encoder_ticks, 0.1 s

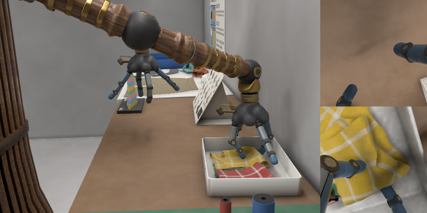R joints 0 63 -85 33 66 -70 19, 830 -24 30, 4 -7 -100, 95 30 2, 45, tips 0 -32 179, 146 0 158, 0 32 179, -144 0 159. L joints 73 72 -116 134 59 -85 -3, 440 276 174, 0 1 -100, -35 94 1, 99, tips 0 59 179, 143 0 161, 0 -60 179, -146 0 158. Torso joints 494. Base. Camera 589 -1220 522, -6 97 -26, 100 5 -4
2043,2762,1080,2419,2798,1251,2268,45,0,-32,179,146,0,158,0,32,179,-144,0,159,2879,2871,725,3571,2715,1081,2017,99,0,59,179,143,0,161,0,-60,179,-146,0,158,494,0,0,2048

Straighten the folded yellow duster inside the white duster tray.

2044,2762,1080,2421,2797,1252,2269,36,0,-27,179,146,0,158,0,28,179,-147,0,157,2879,2871,725,3571,2715,1081,2017,100,0,59,179,146,0,157,0,-60,179,-146,0,158,494,0,0,2048
